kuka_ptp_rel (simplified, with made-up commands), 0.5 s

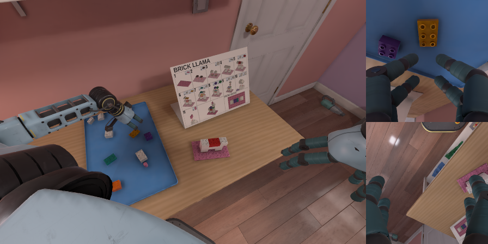R joints 101 53 -81 125 106 -100 -16, 360 -158 321, 0 0 -100, 0 100 0, 112, tips 19 -66 131, 19 66 131, -19 66 131, -19 -66 131. L joints -41 69 22 111 -114 57 95, 402 448 70, 34 -5 -94, 13 99 -1, 23, tips 18 19 131, 19 -19 131, -19 -19 131, -19 19 131. Torso joints 729. Base. Camera 118 38 643, 54 30 -79, 48 -88 0

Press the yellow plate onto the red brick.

R: PTP_REL {A1 0.04, A2 -0.02, A3 0.03, A4 0.08, A5 0.05, A6 -0.01, A7 0.11}
L: PTP_REL {A1 -0.10, A2 -0.36, A3 0.28, A4 0.06, A5 -0.09, A6 0.19, A7 -0.26}
L: GRIP(22.2)
